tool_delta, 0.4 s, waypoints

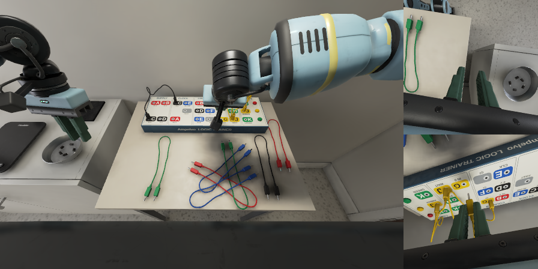R 65 334 359, 5 85 52, -100 1 8, 11. L -320 302 216, -3 96 -28, -99 0 10, 22. Base. Head 0 54. Camera 1264, 0 81 59, 100 0 0

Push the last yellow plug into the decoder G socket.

R504486537496473493489 L500500500 B500500500
